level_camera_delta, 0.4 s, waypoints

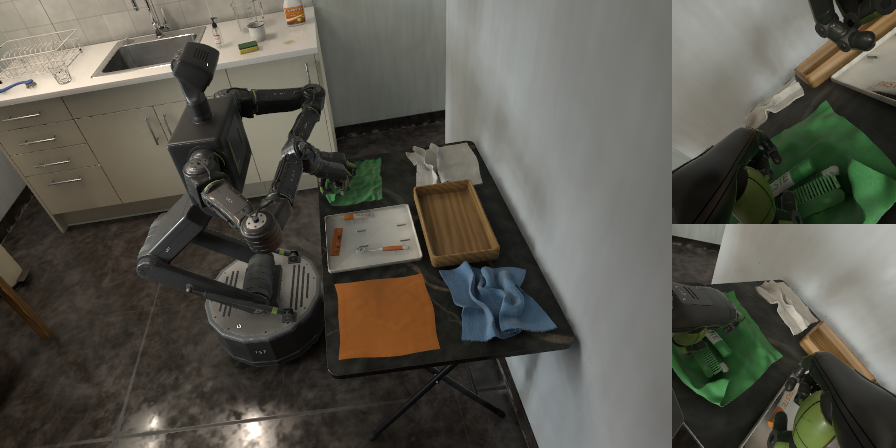R -133 931 1200, 0 100 0, 94 0 33, 15, tips 17 26 107, 17 68 108, 7 43 74, -10 40 66, -21 39 60. L -115 1010 1359, 28 96 1, -96 28 -7, 22, tips 17 -21 107, 17 -72 107, 6 -44 74, -10 -40 66, -21 -39 59. Base. Camera 1029, -10 66 74, 99 15 0

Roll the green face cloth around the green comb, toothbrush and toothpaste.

R500500500500500500501t500500500i500500500m500500500r500500500l500500500 L495463504500504503499t500500500i500500500m500500499r500500500l500500500 B500500500
